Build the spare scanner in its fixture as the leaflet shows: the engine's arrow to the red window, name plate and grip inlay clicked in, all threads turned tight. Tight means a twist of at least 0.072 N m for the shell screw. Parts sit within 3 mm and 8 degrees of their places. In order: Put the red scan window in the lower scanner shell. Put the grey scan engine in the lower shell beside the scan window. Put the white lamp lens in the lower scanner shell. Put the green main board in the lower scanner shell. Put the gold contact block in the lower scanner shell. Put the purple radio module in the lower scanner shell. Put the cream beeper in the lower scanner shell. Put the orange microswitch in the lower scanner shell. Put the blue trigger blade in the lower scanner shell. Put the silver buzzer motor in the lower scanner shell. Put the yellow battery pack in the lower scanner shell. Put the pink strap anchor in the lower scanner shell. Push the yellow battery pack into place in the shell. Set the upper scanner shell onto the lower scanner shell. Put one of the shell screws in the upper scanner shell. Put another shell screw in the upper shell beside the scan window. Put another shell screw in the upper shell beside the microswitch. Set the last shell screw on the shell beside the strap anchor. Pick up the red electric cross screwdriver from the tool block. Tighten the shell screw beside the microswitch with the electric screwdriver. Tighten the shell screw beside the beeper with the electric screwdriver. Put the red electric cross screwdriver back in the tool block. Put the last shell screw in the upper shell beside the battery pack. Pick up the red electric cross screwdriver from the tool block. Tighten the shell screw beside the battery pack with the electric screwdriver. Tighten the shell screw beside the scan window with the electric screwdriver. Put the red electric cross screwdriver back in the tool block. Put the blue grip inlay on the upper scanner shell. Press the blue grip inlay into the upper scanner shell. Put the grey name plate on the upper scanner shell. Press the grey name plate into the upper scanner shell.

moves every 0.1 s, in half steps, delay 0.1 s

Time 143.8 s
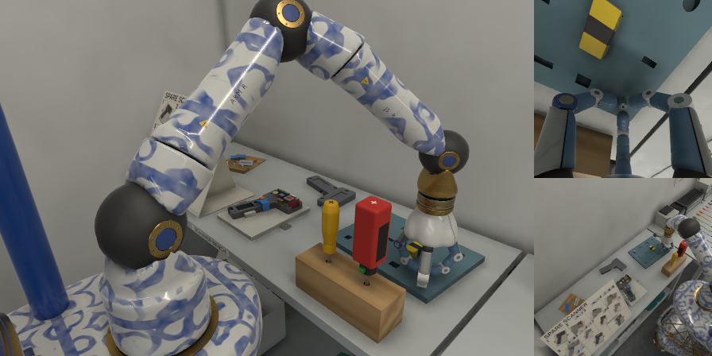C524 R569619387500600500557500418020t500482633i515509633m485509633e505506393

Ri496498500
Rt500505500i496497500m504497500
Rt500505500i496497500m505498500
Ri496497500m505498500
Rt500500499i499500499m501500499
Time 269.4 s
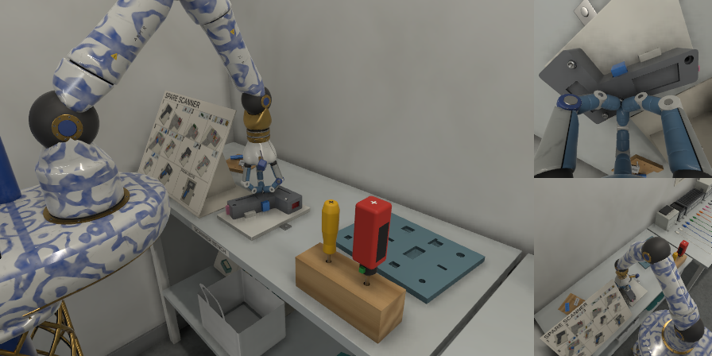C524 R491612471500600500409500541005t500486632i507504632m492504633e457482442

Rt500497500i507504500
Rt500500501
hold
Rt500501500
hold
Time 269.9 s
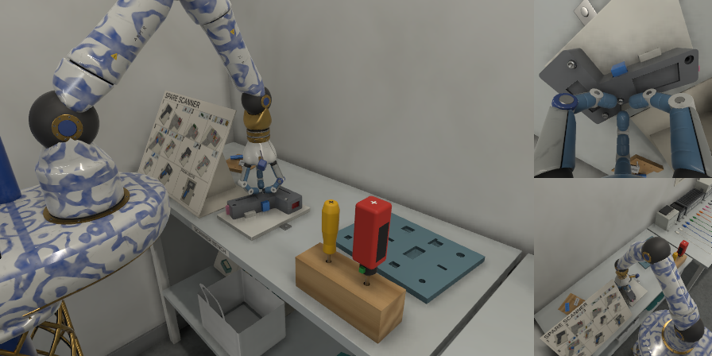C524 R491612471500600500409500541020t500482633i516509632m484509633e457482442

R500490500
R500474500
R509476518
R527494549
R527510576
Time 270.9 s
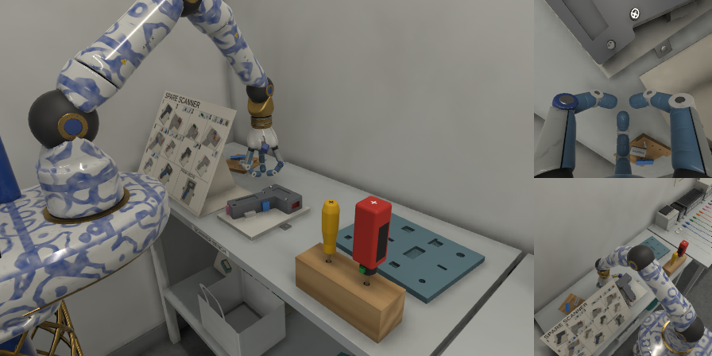C524 R492611499499600499409500541020t500482632i516509632m484509633e456489454

R464498594
R465500592
R463500593501498498500
R461500592
R458506580
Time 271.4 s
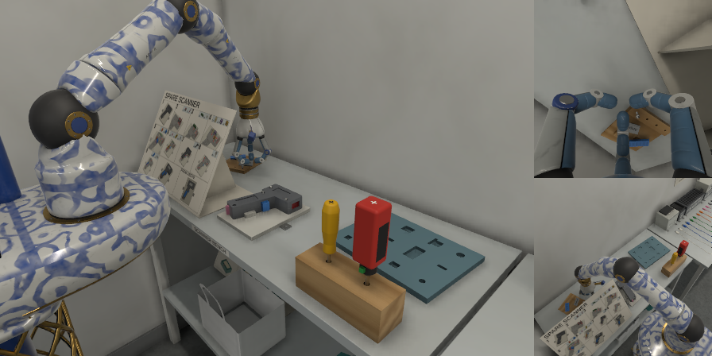C524 R482611525500600499408500540020t500482632i516509632m484509633e450498468

R457520555502500501500
R467528530
R485528513
R496522503
hold
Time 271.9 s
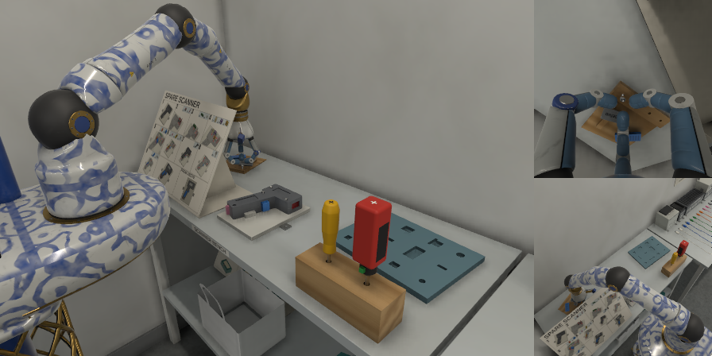C524 R474617536500600500408500540020t500482632i516509632m484509633e446506476

hold
hold
hold
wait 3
R500508500
R500516500
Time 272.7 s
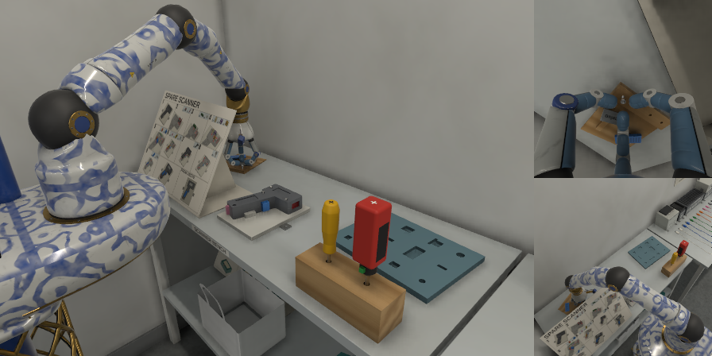C524 R474618536500600500408500540020t500482632i516509632m484509633e446507476

R500520500
R500518500
hold
hold
hold
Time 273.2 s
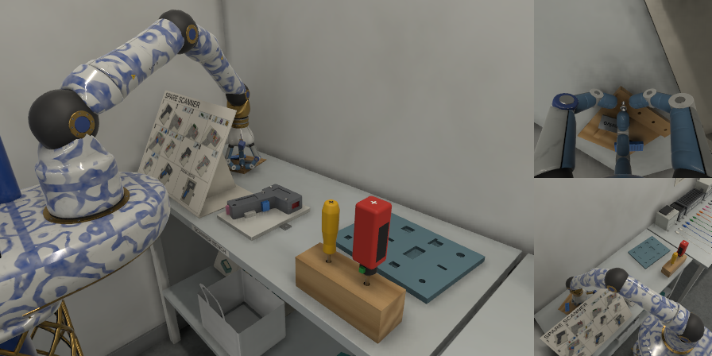C524 R474622536500600500408500540020t500482632i516509632m484509633e447510477

Rt500505500i496498500m504497500
hold
Ri496498500m505497500
Rt500504500i496498500m505498500
Rt500504500i496498500m505498499
Rt500504500i496497500m505497499
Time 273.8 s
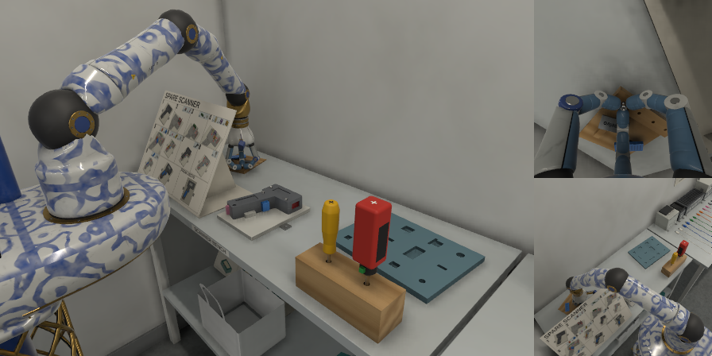C524 R474622536500600500408500540008t500488632i511507632m490506633e447510477

Rt500499500i500499500m501499499
Rt500501498i497498497m503498497
Rt500503497i494497495m505497496
hold
R500490500i495498497
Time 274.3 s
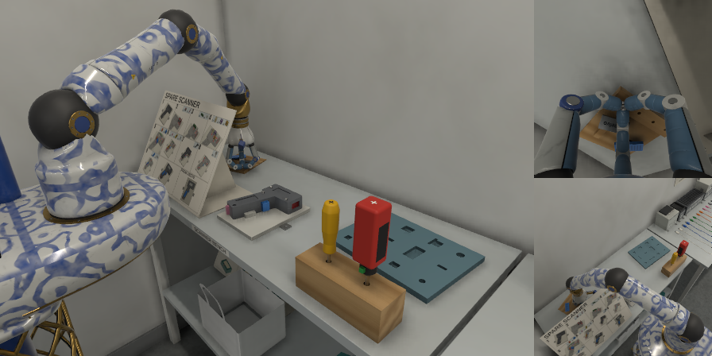C524 R474622536500600500408500540005t500489632i510505632m492505632e447510477

R501472498
R506448487500502500500i496498497
R512428470500504500500
R524432447500508500500
R537456422500514500500
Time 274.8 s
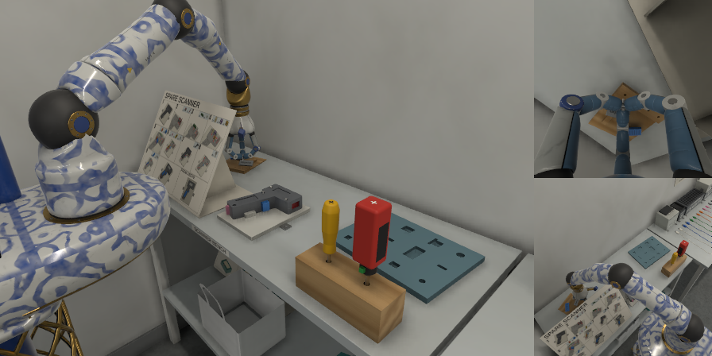C524 R477608529500600501410500543005t500489632i509506631m492504632e447498470

R544476408497516501500e511452452
R544486403497516501500e512460454
R543490405499516502500i497497498e512464453
R546490402500516500500e515468452
R542490402498516499500e515472452
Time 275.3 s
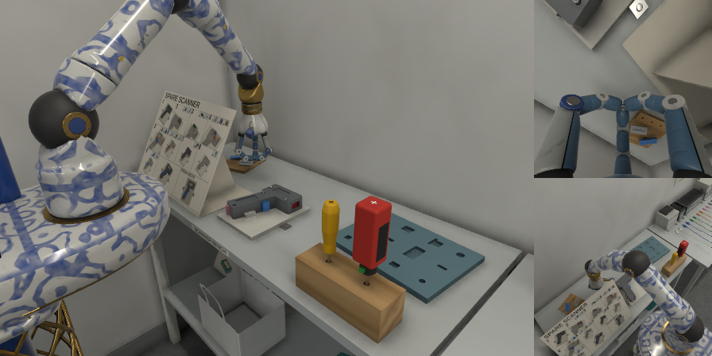C524 R487604506500600501417499555005t500489632i509505631m492504632e449488459

R537492400497518501500e513472451
R524494398497518501500
R510496395498516499500
R489498396500516500500
R468502403499518502500
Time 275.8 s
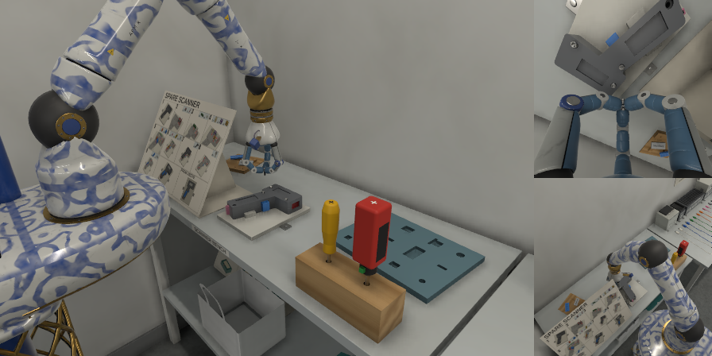C524 R493602478501600501427500568005t500489632i510505632m492504632e452479446

R447504413497518501500
R431506423497518501500
R427510435497516501500
R438518449497512501500
R458524468499508502500t500504497m503498498
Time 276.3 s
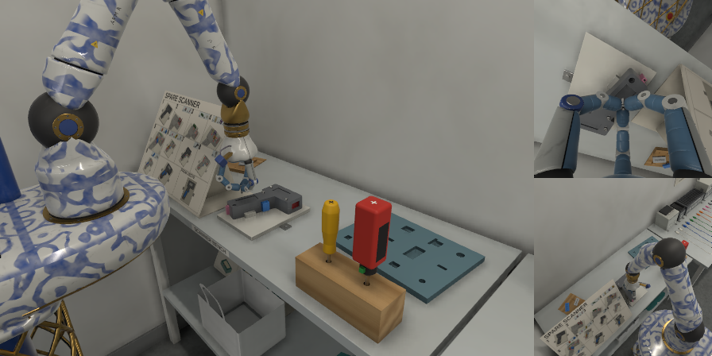C524 R477604457501600500438500579005t500489632i510505632m492504632e445471436

R480526486
R497522496
hold
R500502500
hold
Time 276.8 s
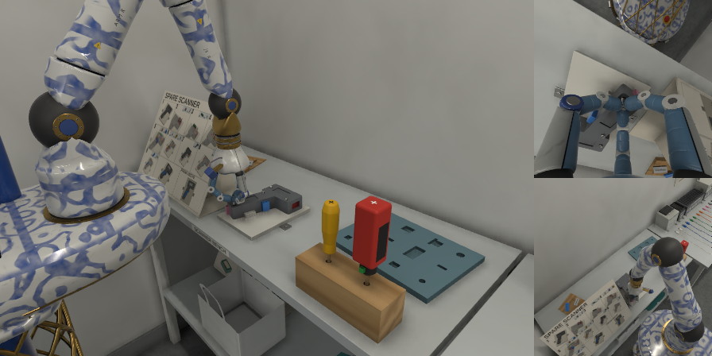C524 R473609454500600500440500580005t500490631i510505632m492504632e447472436

hold
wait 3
R499500506
R498502508
R499506506
R501508503
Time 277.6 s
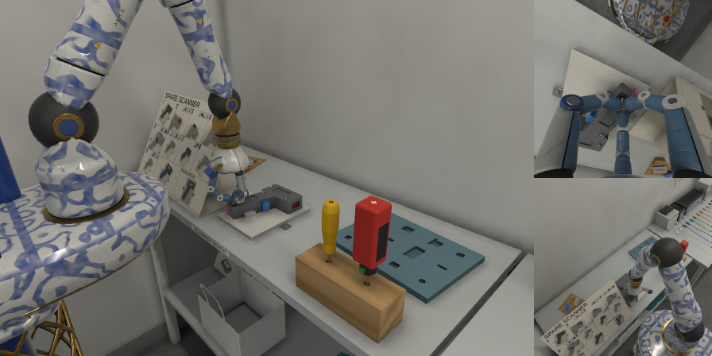C524 R473610455500600500440500580005t500490631i510505632m492504632e447472437

R500504500
hold
hold
hold
hold
R500502500
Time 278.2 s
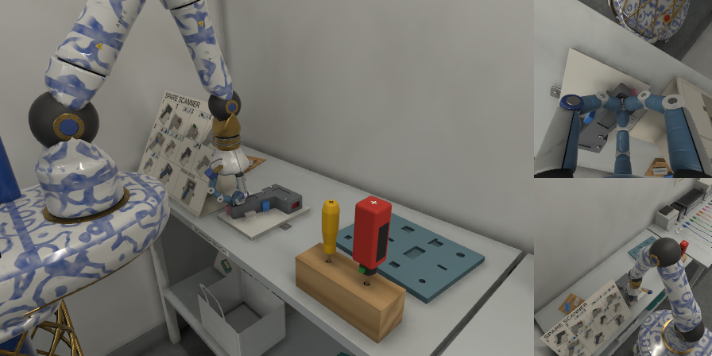C524 R473611455500600500440500580005t500490631i510505632m492504632e447473438

R499504497
R499506497
R500506500t500503498i496497496m503499498
hold
R500502500t500502499i496498498m504498497
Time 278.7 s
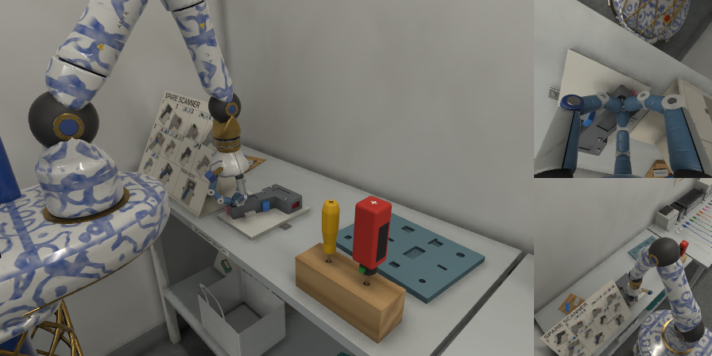C524 R473612455500600500440500580002t500491630i508504630m493504631e448474438

hold
hold
Rt500502500
hold
Rm503498498
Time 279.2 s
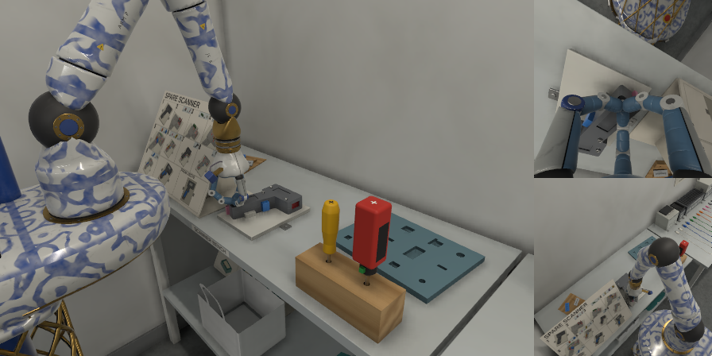C524 R473612455500600500440500580001t500491631i508504630m493504631e449474438

Ri497498498m504498498
Ri498499499m503498499
Rt500501499i499499499m501499499
Rt500500499i500500499m500500499
Rt500499500i501500500m499500499
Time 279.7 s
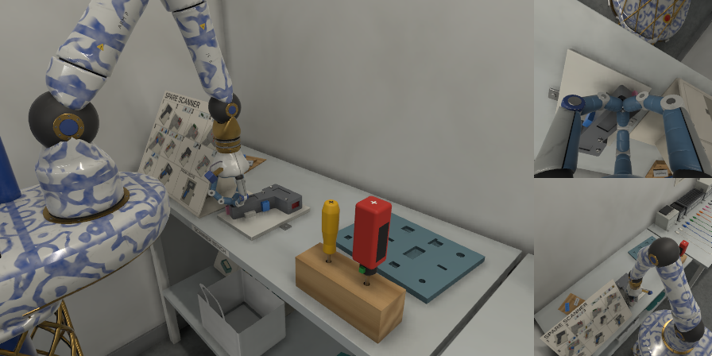C524 R473612455500600500440500580002t500491631i508504631m493504632e449474438

Rt500498500i501501500m499501499
Rt500497500i502501500m498501500
Rt500494500i505503500m494504500
Rt500489501i511506501m489506501
Rt500484502i515509502m485508501
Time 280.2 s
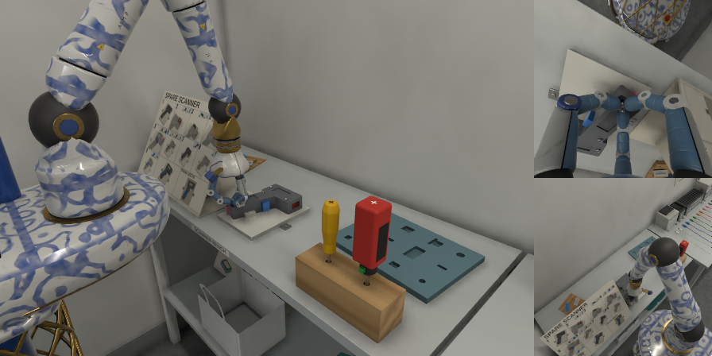C524 R473612455500600500440500580010t500486631i511506631m489506631e449474438

Rt500482503i517510505m484509504
Rt500484507i517510511m483510510
Rt500485512i514509513m487508512
Rm490506510
Rm490506508
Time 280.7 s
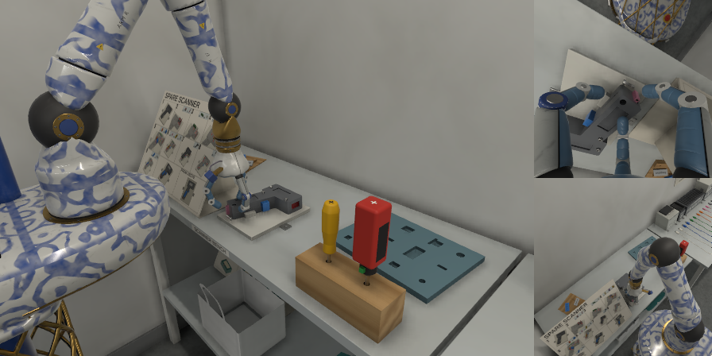C524 R473611455500600501440500580061t500459644i536521645m471516640e448473438

Rt500499501m488507507
Rm486509506
Rm485511506
Rt500499500m484513505
R500508504m482515505
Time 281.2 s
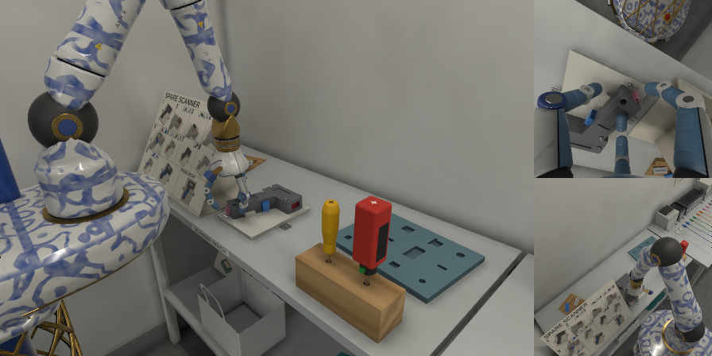C524 R473611454500600501440499580063t500458645i537522646m470515644e448473437

Rm481516504
R500506504m479517503
R500490504m478519503
R504472500497502501500m477520502
R521454477497512501500m481519500
R539444448497526501500m504497498
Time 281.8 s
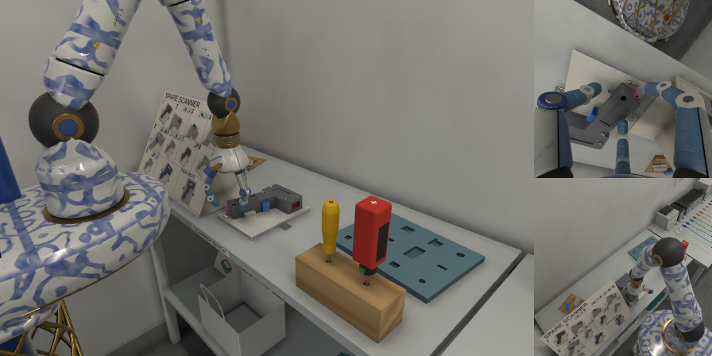C524 R474607454500600500442500582080t500458645i537522646m450531648e444469434

R553446430500534500500m513490498
R558452424500538500500m514489499e485486463
R559456422499540502500
R558456424497540501500
R559456422498540499500
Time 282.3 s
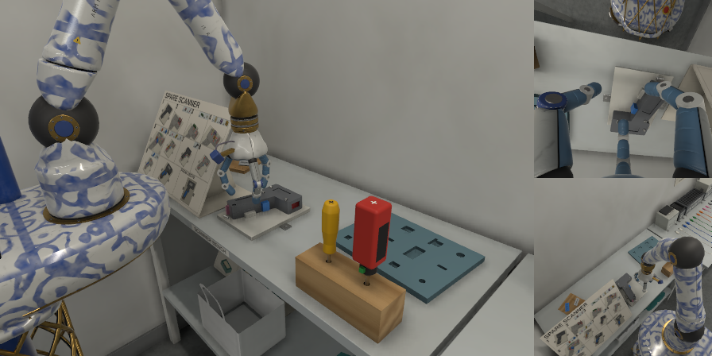C524 R487594437500600501469499595071t500458645i537522646m461523646e440466424

R558458424498538499500m501499500
R559456422500540500500
R559456422500540500500
R558458424498538499500
R559458422498538499500
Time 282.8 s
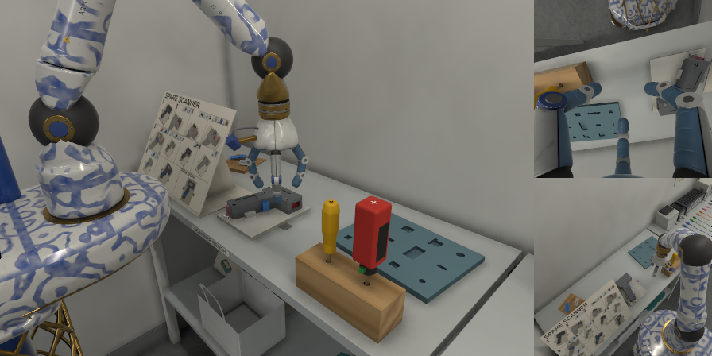C524 R504580413500600501510499599070t500457645i537522646m463522646e443466417

R558458424500540500500
R558456424500540500500
R558456424498538499500
R559458422498540499500
R559460422500540500500
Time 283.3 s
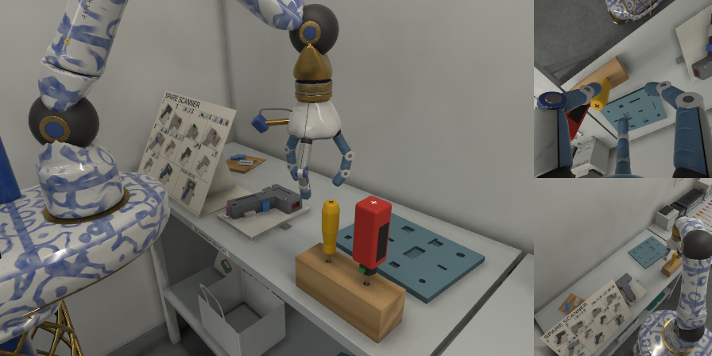C524 R520568392500600500546500589070t500457645i537522646m463522646e451470412

R558462424500538500500
R560476429500536500500
R558490437500534500500
R545502455499526497500
R526506475499516497500
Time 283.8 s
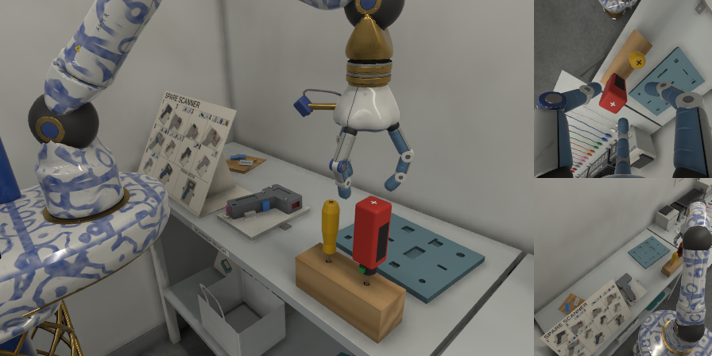C524 R534561374499600500572501570070t500457645i537522646m463522646e463479406

R512504490
R505502498
hold
hold
hold
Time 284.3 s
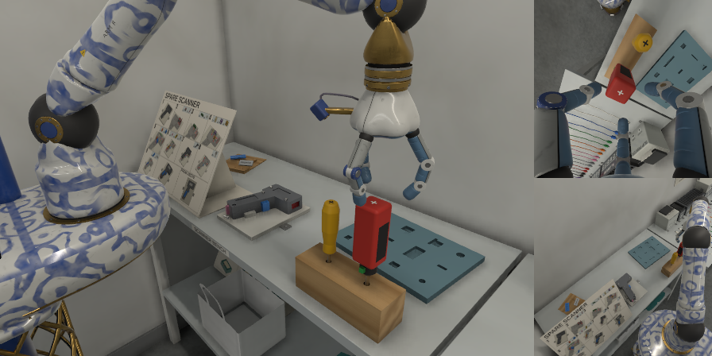C524 R538562371500600500576500565070t500457645i537522646m463522646e466482405

R500500500
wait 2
R495516497
R491536496
R493564496
R496586498
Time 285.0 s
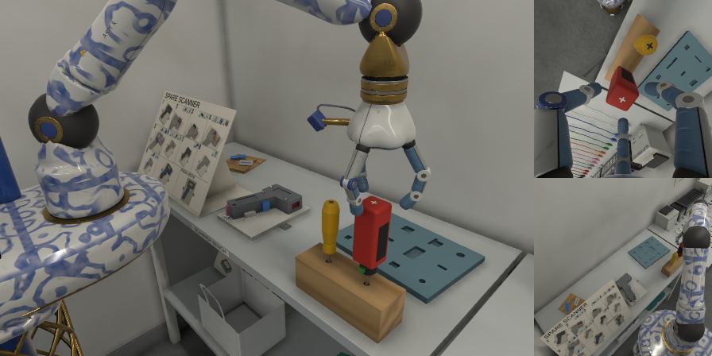C524 R537568370500600500576500565070t500457645i537522646m463522646e466482405

R498590499500502500500e528530503
R500580500
R500558500
R500536500
R500516500
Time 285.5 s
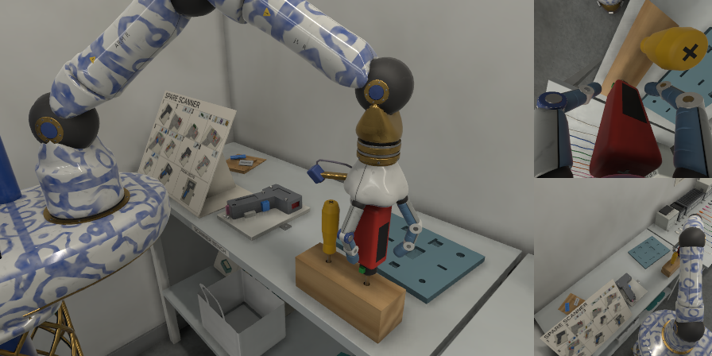C524 R536588370500600500577500564070t500457645i537522646m463522646e472489404

hold
hold
hold
Rt500504494i496497494m504497494
Rt500505494
Ri497498494m504498494
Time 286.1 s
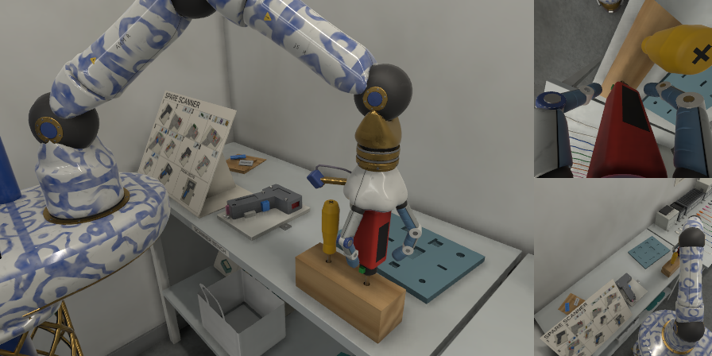C524 R537589370500600500577500564061t500461641i533519642m466519642e473490404

Rt500504495i497498494m503498494
Rt500503496i496498494m504498494
Ri496498494m504498494
Rt500502498i496498496m504498496
Rt500502498i496498498m504498498
Rt500503497i500500499m500500499
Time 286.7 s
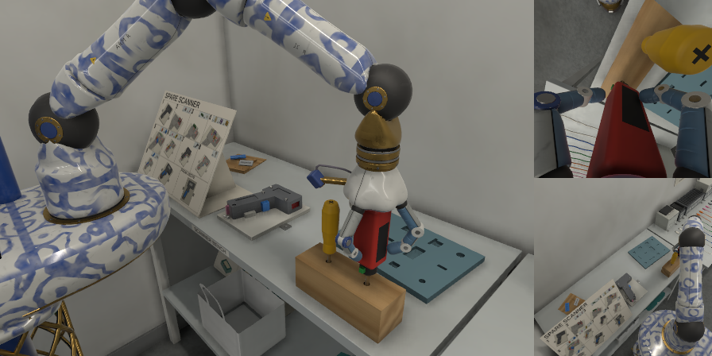C524 R537589370500600500577500564051t500465636i528516633m472516633e473490404

Rt500503498i500501500m499500500
Rt500503499i500501500m500501500
Rt500503499
Rt500503500
hold
hold
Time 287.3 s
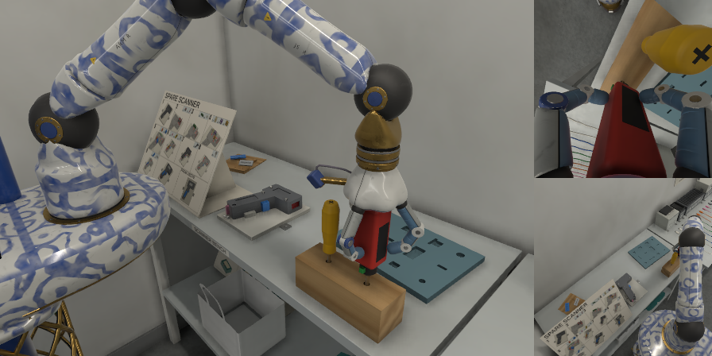C524 R537589370500600500577500564047t500471633i528517633m471517633e473490404

Rt500502500m501499500
Rt500511495i488493494m512493494
Rt500518490i477487486m523486486
Rt500523486i471483478m529483478
hold
Rt500520487m529486478
Rt500517488m530488478
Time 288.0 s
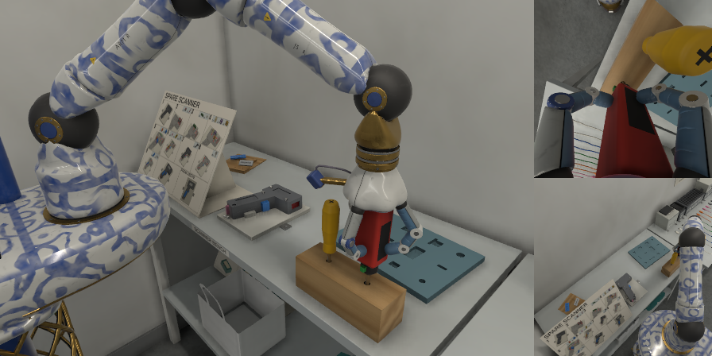C524 R536589370500600500577500564038t500478631i527513632m473512632e473490404

Ri471488478
hold
hold
R500480500
R500454500
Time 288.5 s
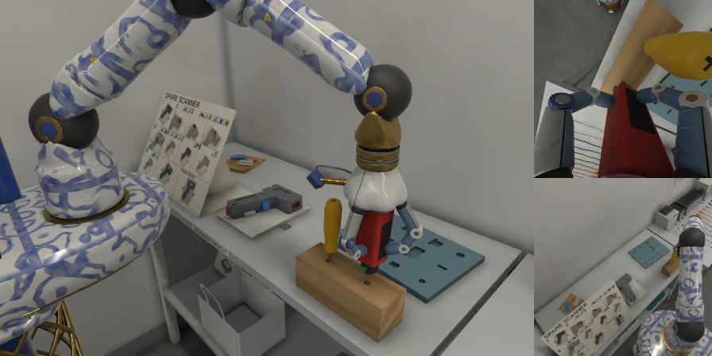C524 R536589370500600500577500564038t500478631i527513632m473513632e473490404

R500422500i470489478m531489478
R499400506500496500500
R500402531499484502500t500514490i469489478
R501424561501470503500
R493446586501458503500t500513491i469489477m532489477
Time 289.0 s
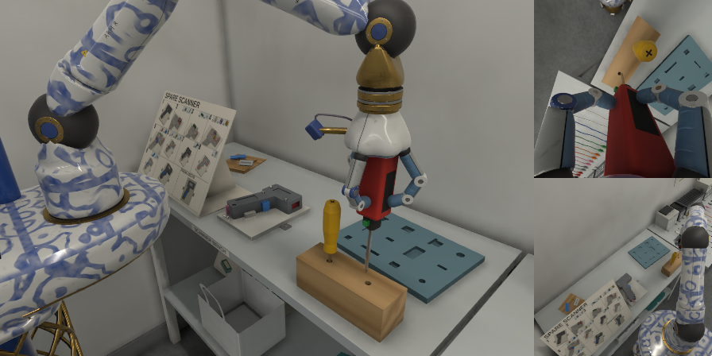C524 R537566377500600500569500573037t500481630i527513632m473513633e465481407

R481462596502450501500
R462476595502448501500
R444488590502450501500
R433496585502450501500t500512492i468489476m532489476
R429500581502450501500
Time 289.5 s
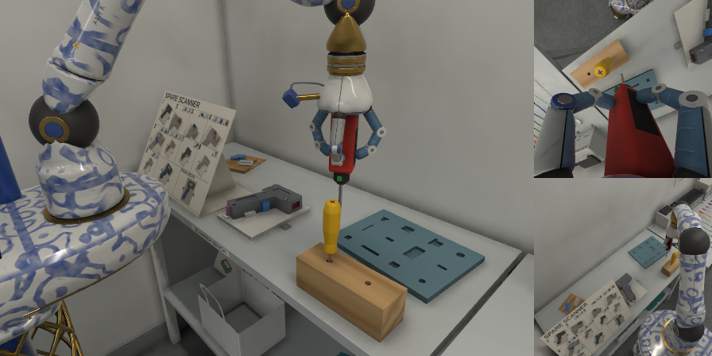C524 R527561399499600501532500595037t500481630i527513632m473513633e454472414

R428504578503452504500
R423508578503452504500t500512493m533490476
R423510578504452502500
R425510574502452501500
R424510576504452502500t500511493i467489475m533490475
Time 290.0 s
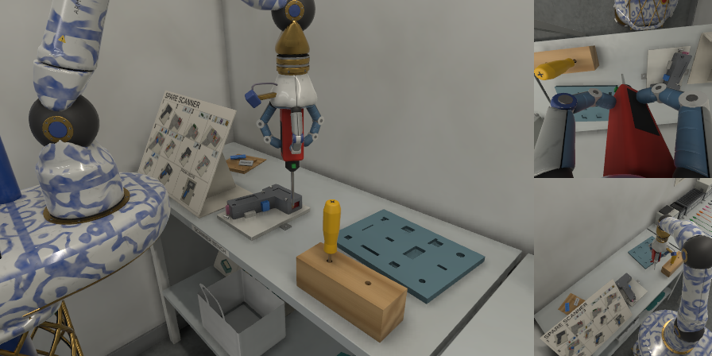C524 R507564421498600502486498599037t500481631i527513632m473513633e438464417

R425510574504452502500
R425512574504452502500t500510493i467490475m534490474
R425512574504452502500
R424510576504452502500t500510494
R426512573504454502500m534491475
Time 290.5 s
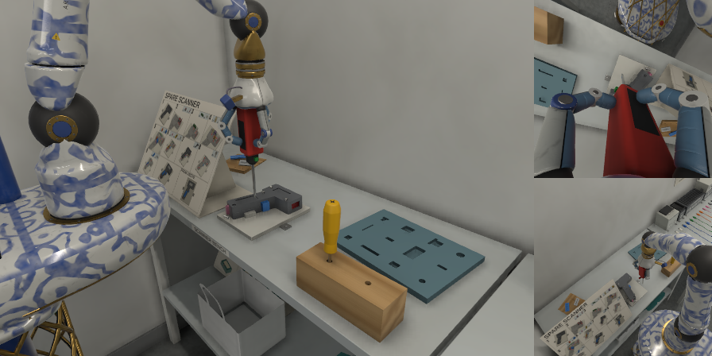C524 R484568444496600502440496580037t500481631i527513632m473513633e424459418

R438524561504462502500
R454536547504472502500t500509494i467491475
R477536524502484501500
R492528507t500509495
R500516500502500501500
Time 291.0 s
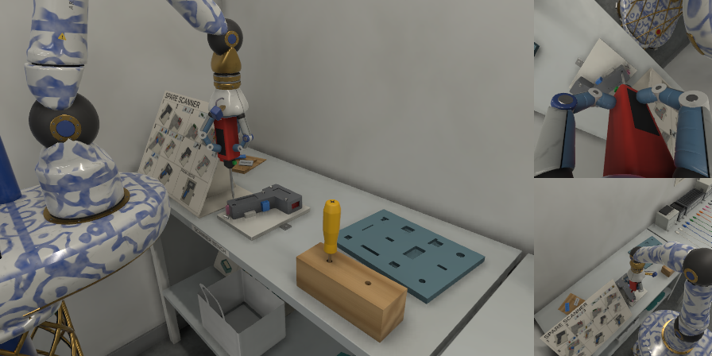C524 R474577454495600502423495564037t500481631i527513632m473513633e425460421

Rt500508495m534492475
R500498500
Ri466492475
hold
Rt500507496i466492476
Rm534493475
hold
Ri466493475
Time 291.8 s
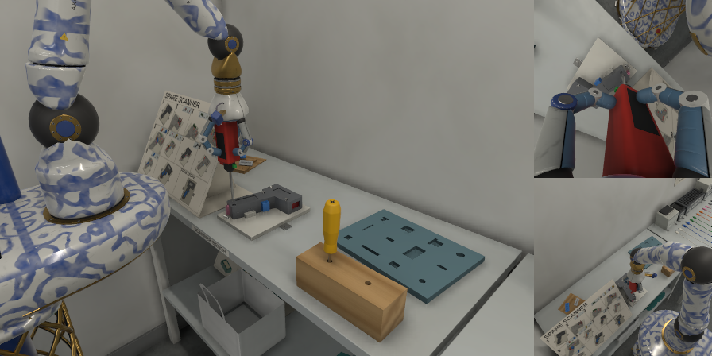C524 R474577454495600503424494564037t500481631i527513632m473513633e426460421

hold
R502498501t500506496
R512498508
R526496520
R547498537
R562498551502500501500
R564498552
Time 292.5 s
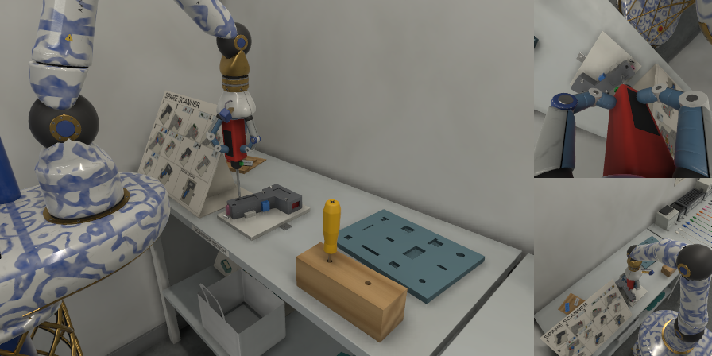C524 R482577460495600503424494564037t500481631i527513632m473513633e434463426

R556496544e541522534
R540496531
R523498521
R510498507
Rt500506497
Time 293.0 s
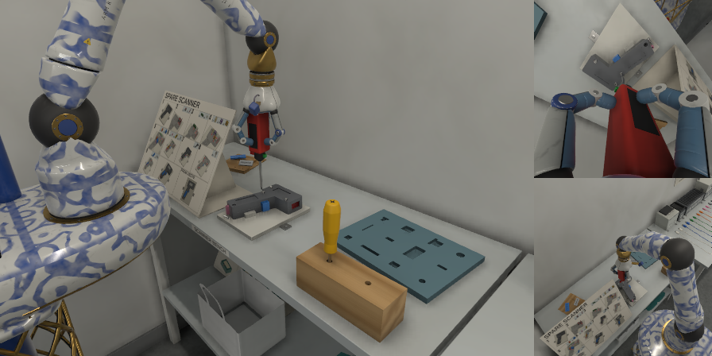C524 R493577469494600503424494564037t500481631i527513632m473513633e441467432

hold
R500498500
hold
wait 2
R500500500
R503504499
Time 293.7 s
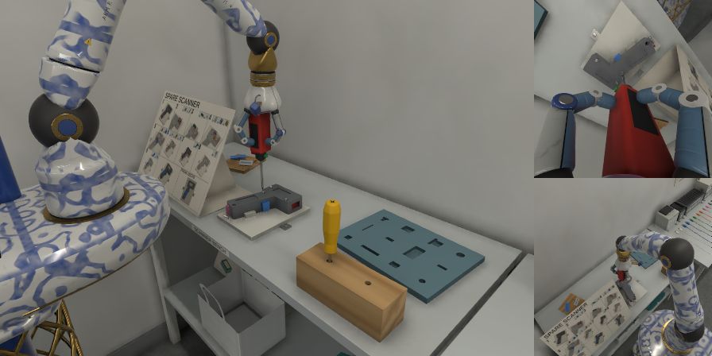C524 R494577469495600504424494564037t500481631i527513632m473513633e441467432

R503508499
R500510500
R500512500
R500514500i467493477
R500516500m533493476
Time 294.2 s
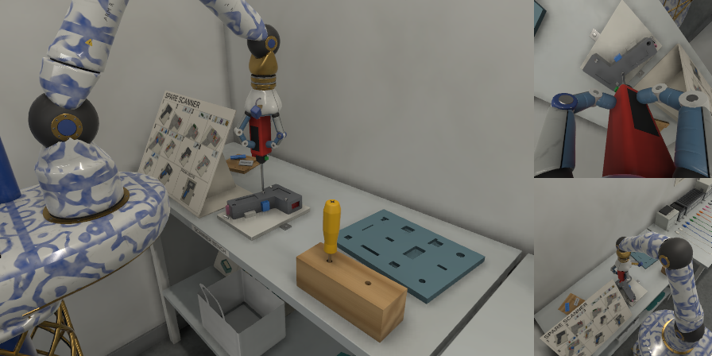C524 R494579469495600504424494564037t500481631i527513632m473513632e442468432

hold
Rt500514489i472486481m529486480
hold
hold
hold
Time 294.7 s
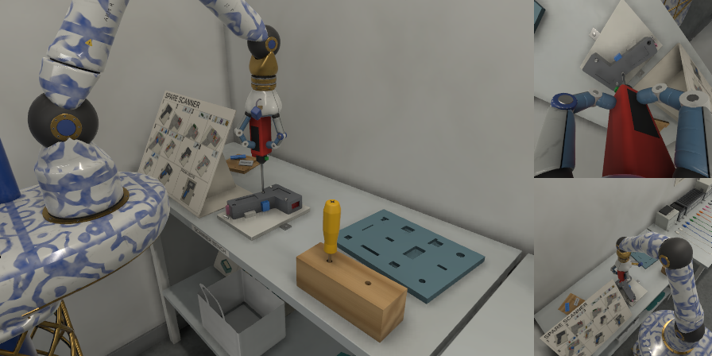C524 R494580469495600504424493564035t500482629i527511631m473512632e443468432

Rt500512492i471489481
R498510499
hold
hold
hold
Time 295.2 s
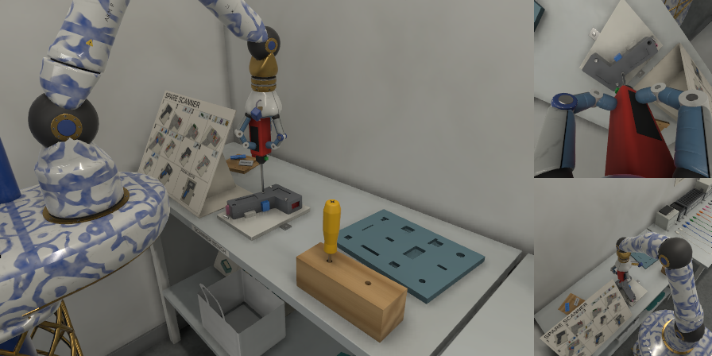C524 R494580469495600504424493564035t500482629i527511631m473512632e443468432

hold
R501510498
hold
R498510499
hold
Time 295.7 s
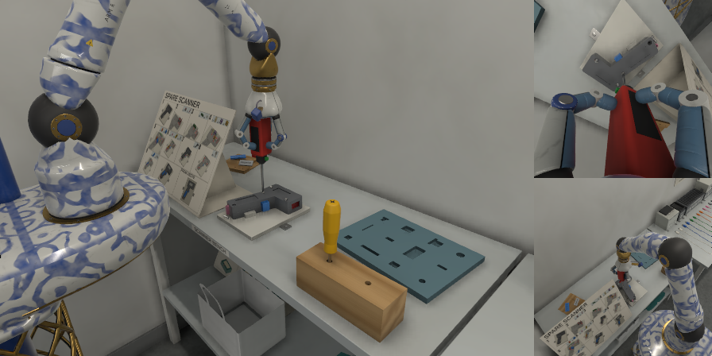C524 R494580469495600504424493564035t500482629i527511631m473512632e443468432

hold
Rt500512493i471490480m529488479
hold
hold
hold
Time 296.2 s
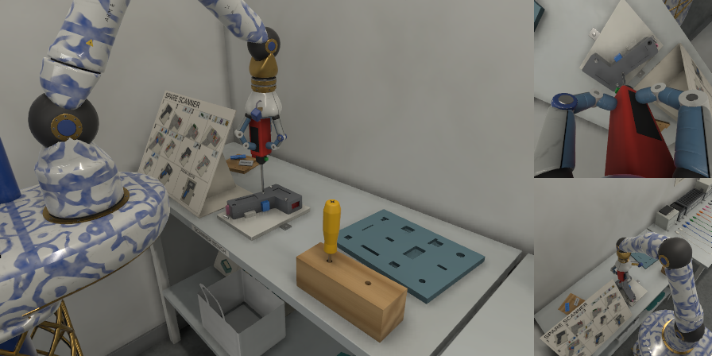C524 R494580469495600504424494564035t500483629i527511631m473512632e443468432

R500510500
hold
hold
hold
R498510499
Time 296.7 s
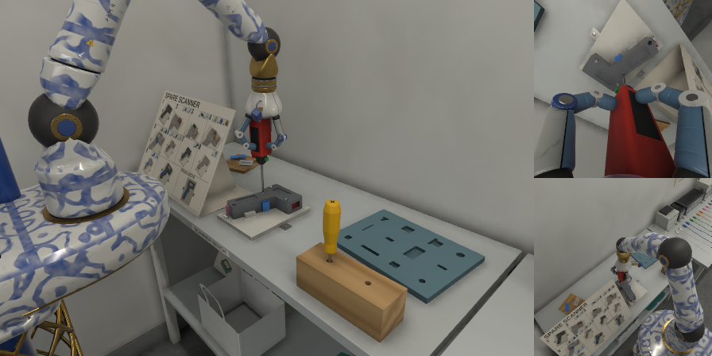C524 R494581469495600504424494564035t500483629i527511631m473512632e443469432

Ri470491480m530488479
hold
hold
hold
hold
